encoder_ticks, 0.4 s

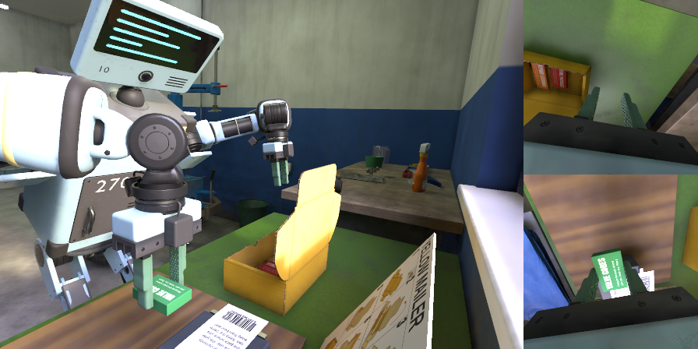R joints 138 40 -110 92 -76 82 -134, 555 -236 140, 0 0 -100, -5 100 0, 44. L joints 151 64 -108 123 -81 86 -123, 449 295 202, 17 0 -99, 0 100 0, 39. Torso joints 377. Base. Camera 863 -469 375, -53 83 -18, 84 54 5
3613,2505,798,3097,1178,2981,523,44,3761,2771,820,3442,1125,3029,653,39,377,0,0,2048

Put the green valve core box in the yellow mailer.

3606,2375,811,3114,1193,2950,684,35,3757,2771,817,3442,1122,3026,653,39,379,0,0,2048
